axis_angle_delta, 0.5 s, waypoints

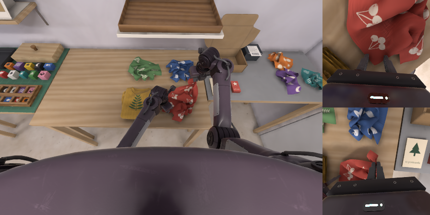R 609 -203 940, 26 0 -97, 16 -99 4, 3. L 481 -26 815, 14 -16 -98, -77 -64 0, 44. Base. Head 0 62. Camera 120 -1 1512, 47 0 -88, 0 -100 0

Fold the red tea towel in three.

right position: 0.0 0.0 0.0; rotation: -0.04 0.07 -1.00 0.1; gripper: 0.0
left position: 0.0 0.1 -0.1; rotation: 0.46 0.80 0.39 0.1; gripper: 3.7
base: 0.0 0.0 0.0
